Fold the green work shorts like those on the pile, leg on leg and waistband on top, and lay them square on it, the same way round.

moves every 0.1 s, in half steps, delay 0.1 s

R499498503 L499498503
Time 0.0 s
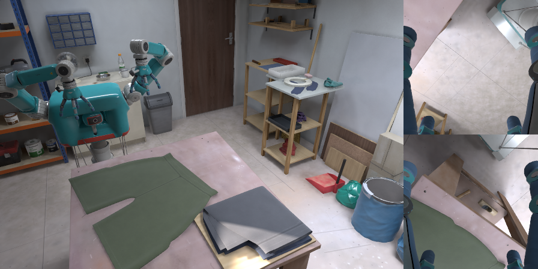C529 R341629555500600500594500535126t500427623i572500623m500572623r428500623e271591547 L423614586500600500407500464126t500573623i573500623m500427623r427500623e441586651

L503496501500504500500
L506496499500512500500
L511496500500516500500
L513494501500520500500
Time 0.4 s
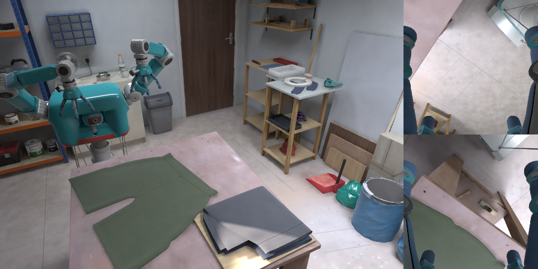C529 R341629555500600500594500535126t500427623i572500623m500572623r428500623e271591547 L424614585500600500405500469126t500573623i573500623m500427623r427500623e441587650

L515494500500522500500
L514494498500524500500
L516494497500526500500
L519494498500528500500
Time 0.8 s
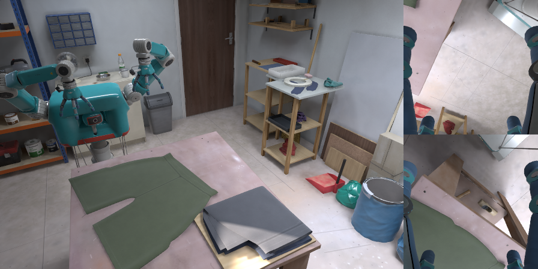C529 R341629555500600500594500535126t500427623i572500623m500572623r428500623e271591547 L427613585500600501401500486126t500573623i573500623m500427623r427500623e442588649

L520492500500530500500
L520492500499532498500
L521492497499532498500e502502499
L521492497500534500500e501502497
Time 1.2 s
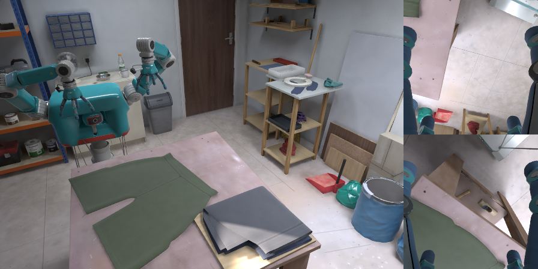C529 R341629555500600500594500535126t500427623i572500623m500572623r428500623e271591547 L432612584500600500400500509126t500573623i573500623m500427623r427500623e443589648

L523492498500536500500e503504497
L525494497500536500500
L523492498500536500500
L523492498500536500500
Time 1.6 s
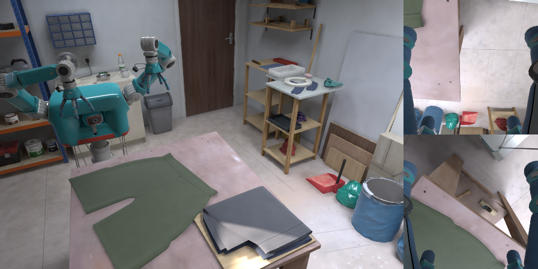C529 R341629555500600500594500535126t500427623i572500623m500572623r428500623e271591547 L438611583500600501407500537126t500573623i573500623m500427623r427500623e444590647

L523492496500536500500
L523492496500536500500e498498496
L523492498499536498500e496494500
L523492498497536499500e494494501
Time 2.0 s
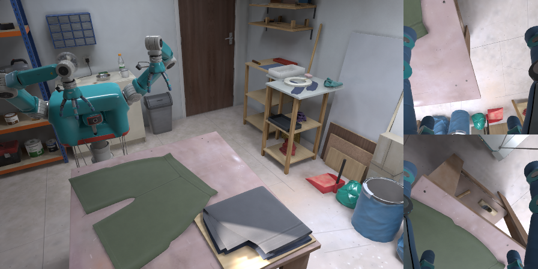C529 R341629555500600500594500535126t500427623i572500623m500572623r428500623e271591547 L442610582500600501419500558126t500573623i573500623m500427623r427500623e444591646

L523492498500534500500e495496498
R500496500 L521492497500534500500e496496495
L519492498500532500500e496496495
L519494498500530500500e496496495
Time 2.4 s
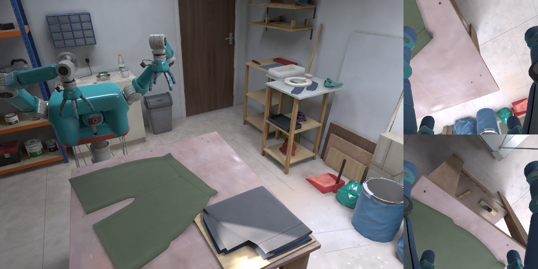C529 R341629555500600500594500535126t500427623i572500623m500572623r428500623e271591547 L447609582500600500436500577126t500573623i573500623m500427623r427500623e443590645

L519494498500528500500e496496495
L517494499499526498500e496496495
L515492500499524498500e496496495
L513494501500524500500e496496495
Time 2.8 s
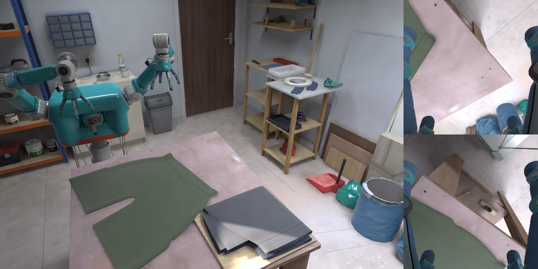C529 R341629555500600500594500535126t500427623i572500623m500572623r428500623e271591547 L451608581500600500453500588126t500573623i573500623m500427623r427500623e442589644

L513494499500520500500e496498495
L511494500500518500500e498498495
L509496500500512500500e499498498
hold
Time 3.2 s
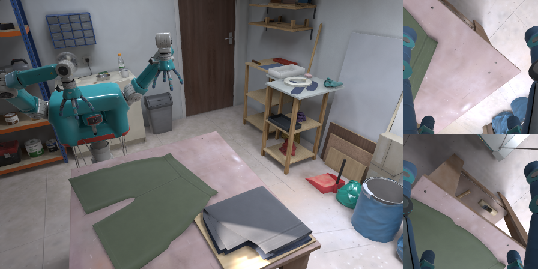C529 R341629555500600500594500535126t500427623i572500623m500572623r428500623e271591547 L454607581500600500466500594126t500573623i573500623m500427623r427500623e442588643

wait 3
L499496503
L497494503
hold
hold
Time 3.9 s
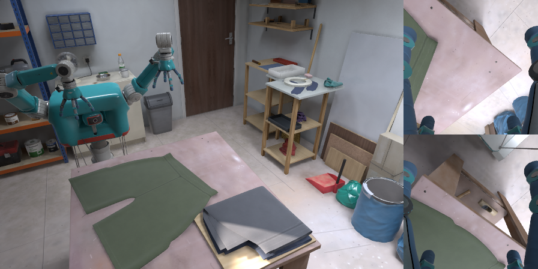C529 R341629555500600500594500535126t500427623i572500623m500572623r428500623e271591547 L454607581500600500467500594126t500573623i573500623m500427623r427500623e441588643

R500494500
R506480489498502496500
R510462474494506492500
R513446461492508488500
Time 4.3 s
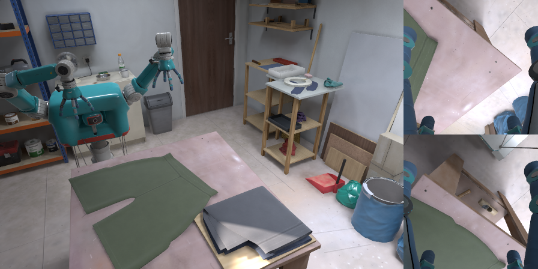C529 R341628554501600500594499535126t500427623i572500623m500572623r428500623e271591547 L454607581500600500467500594126t500573623i573500623m500427623r427500623e441588643

R518436452492508486500
R520430447490510487500
R523424444489512485500
R522422442488512483500e525484526
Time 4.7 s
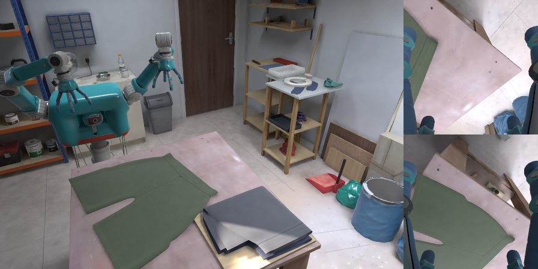C529 R346613542511599492596492528126t500427623i572500623m500572623r428500623e274588550 L454607581500600500467500594126t500573623i573500623m500427623r427500623e441588643

R522422442488510483500e531484530
R522426446489510485500
R522432451491510484500
R518442457492510486500
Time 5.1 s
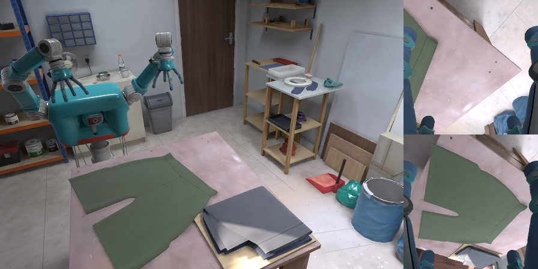C529 R350599531520597485596483522126t500427623i572500623m500572623r428500623e280586555 L454607581500600500467500594126t500573623i573500623m500427623r427500623e441588643

R510452465493508490500
R507472481496504495500
R502488495
hold
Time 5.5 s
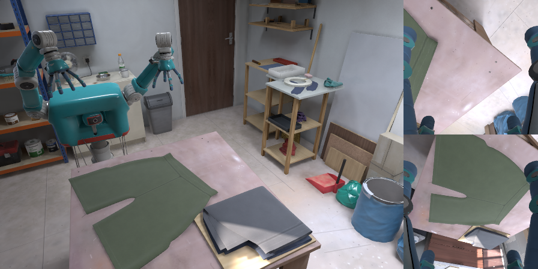C529 R353590523526594480596477518126t500427623i572500623m500572623r428500623e290586561 L454607581500600500467500594126t500573623i573500623m500427623r427500623e441588643

hold
hold
hold
R499496503
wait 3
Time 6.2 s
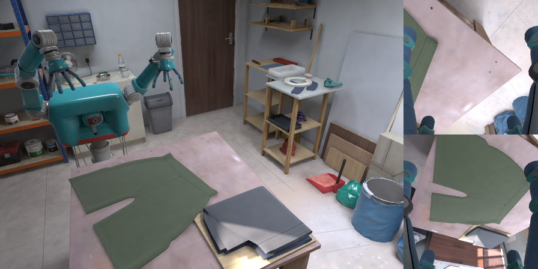C529 R353590523526594479596477518126t500427623i572500623m500572623r428500623e290586561 L454607581500600500467500594126t500573623i573500623m500427623r427500623e441588643

R499496503 Li501500499r499500499
Li507500497r493500497
Li514500493r486500493
Li516500491r486500492
Li516500489r487500491
Lr489500492
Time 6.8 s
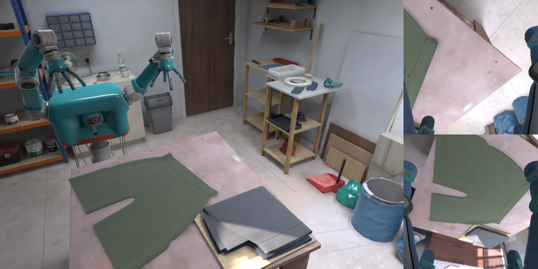C529 R353590523526594479596477518126t500427623i572500623m500572623r428500623e290586561 L454607581500600500467500594126t500573623i589500614m500427623r413500615e441588643

Li507500494r492500494
Lr495500496
Lr497500498
Ri502500499r498500499
Ri508500496r492500496
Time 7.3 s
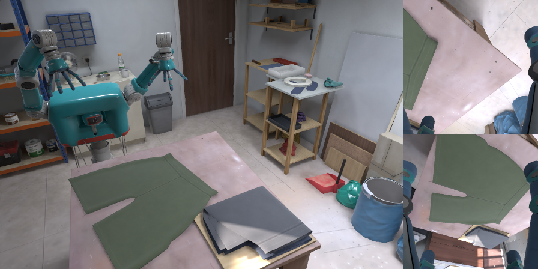C529 R353590523526594479596477518126t500427623i572500623m500572623r428500623e290586561 L454607581500600500467500594126t500573623i596500609m500427623r404500609e441588643

Ri516500491r484500491
Ri516500491r484500491
Ri515500490r485500490
Ri511500492r489500492
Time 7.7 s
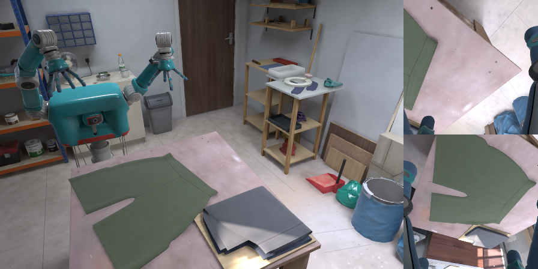C529 R353590523526594479596477518126t500427623i588500615m500572623r412500615e290586561 L454607581500600500467500594126t500573623i596500609m500427623r404500608e441588643

hold
hold
hold
R500510500500504500500t500508500m500492500 L498506496t500491500m500509500
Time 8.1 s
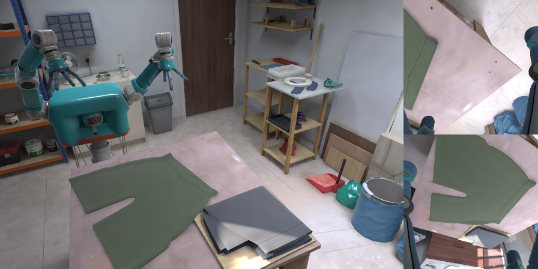C529 R353590523526594479596477518126t500427623i596500608m500572623r404500608e290586561 L454607581500600500467500594126t500573623i596500609m500427623r404500608e441588643

R500522496503508501500t500512500m500488500 L497518488500498500500t500488500m500512500
R500532491504512500500t500511500m500489500 L495526485500496500500t500489500m500511500
R500534491504514500500t500509499m500490499 L496528482500496500500t500492499m500510499
R500538491503514503500t500506500m500490500 L495530480500496500500t500494500m500511500
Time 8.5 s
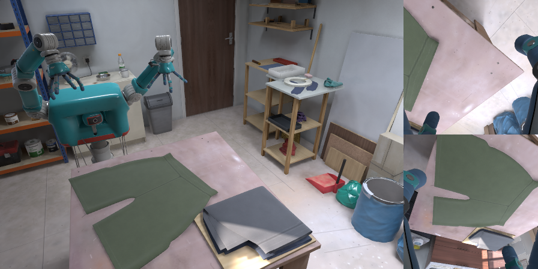C529 R353595522525595479597477511107t500440623i596500608m500560624r403500608e286588556 L453612578500600500465500594107t500560623i596500609m500440623r404500608e442589642

R500540491503514503500t500505500m500489500e484508483 L493532479500496500500t500495500m500511500
R501546488505516502500t500505500m500488500 L495536478500496500500t500494500m500512500
R500548489505518502500t500507500m500489500 L494538476500494500500t500493500m500512500e501504493
R499552487505518502500t500508500m500489500 L493542475500494500500t500493500m500512500e500504489
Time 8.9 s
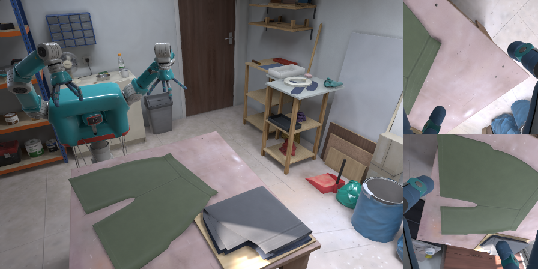C529 R353604520521596480598479501090t500446623i596500608m500549623r403500608e284589554 L452618574500600500463500593090t500554623i596500609m500451623r404500608e443591640

R501554487507518501500t500508500m500488500 L492542473498494501500t500492500m500512500
R501556487507520501500t500508500m500488500 L491544471498494501500t500492500m500512500
R502558486505520502500t500507500m500493500 L493546470500494500500t500492500m500505500
R500560485506522504500t500511500m500494500 L490548469499494498500t500489500m500506500
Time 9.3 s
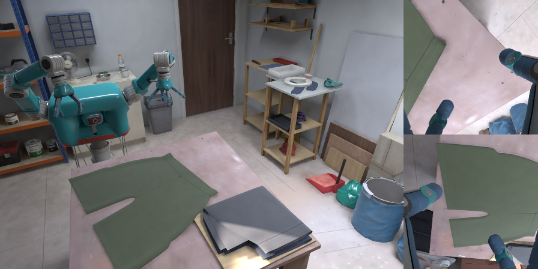C529 R353616517517597482597480486067t500456623i596500608m500536624r403500608e282593549 L451628568500600500459500591066t500544623i596500609m500465623r404500608e444592637

R500560485508522503500t500512500e499520483 L490550469499494498500t500488500e511520475
R500562485508522503500t500503499m500493498e499520483 L492550468500494500500t500496499m500507498
R502564484507522501500t500513495i498500502m500478491r502500502e501524482 L494552468500492500500t500486495i498500502m500522491r503500502
R502566484507522501500t500504499i499500500m500495499r501500500e503528481 L491550467498492501500t500496499i501500500m500505499r501500500
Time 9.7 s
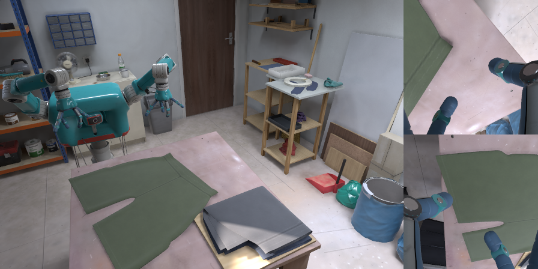C529 R353631512511598485593484467047t500467623i596500608m500527622r404500608e282599544 L449641560500600500454500589046t500533623i596500609m500473622r404500609e445596630

R500564485508522503500t500514496i498500502m500485494r502500502e505528482 L490550469498494501500t500486496i498500502m500515494r503500502
R502560484506522504500t500498502i501500499m500511504r499500499e509526485 L491550471500494500500t500503502i501500499m500488504r498500498
R500562485505522502500i503500497r497500497 L493550470500492500500r499500499
R500562485507522501500t500494503i503500497r497500497 L492548468500494500500t500507503m500487504
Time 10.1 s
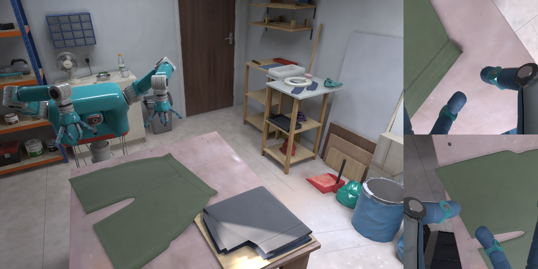C529 R354644509508599488588488453026t500477620i594500611m500517619r406500611e283603541 L448651553500600500450500587025t500522620i595500610m500484619r406500610e445598626

R500560485508522503500 L492546468498494501500
R502556486506520504500i502500498r498500498 L491546471498494501500
R502554486505518502500 L492544473500494500500
R501552487505518502500 L493540475500494500500
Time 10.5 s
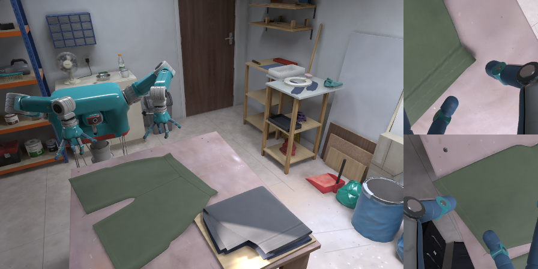C529 R354658506504600492579492439044t500471623i594500611m500528623r406500611e285610538 L446662546500600500446500584045t500529623i596500608m500471623r405500609e444602619

R499550487505518502500e510526493 L493540475500494500500
R500546489505518502500e509524496 L494538476
R500542491504516500500e508524494 L493534479499496498500
R500538491504514500500e511522495 L494530481497496499500
